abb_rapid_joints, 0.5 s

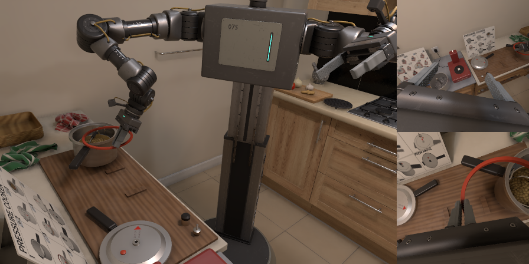R joints 90 42 -134 131 -76 -55 40, 420 -394 1031, 44 -30 -85, -58 -81 -1, 8. L joints 82 69 -43 125 -66 7 -93, 520 280 1422, 59 -62 -51, -80 -52 -30, 110. Torso joints 943. Base. Camera 1240 214 1584, -84 -30 -45, -35 93 5
T_ROB_R: MoveAbsJ [90.4,42.1,-134.4,130.8,-75.7,-54.7,40.4], vmax, fine, tool0;
T_ROB_R: g_MoveTo 7.7;
T_ROB_L: MoveAbsJ [82.0,68.6,-43.2,125.1,-65.6,7.1,-92.8], vmax, fine, tool0;
T_ROB_L: g_MoveTo 110.0;
Set_torso [943.0];
Set_base [0.0,0.0,0.0];

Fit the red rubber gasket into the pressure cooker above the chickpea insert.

T_ROB_R: MoveAbsJ [90.2,63.8,-129.8,123.9,-69.5,-51.1,27.4], vmax, fine, tool0;
T_ROB_R: g_MoveTo 0.5;
T_ROB_L: MoveAbsJ [82.1,68.5,-43.2,125.0,-65.6,7.1,-92.9], vmax, fine, tool0;
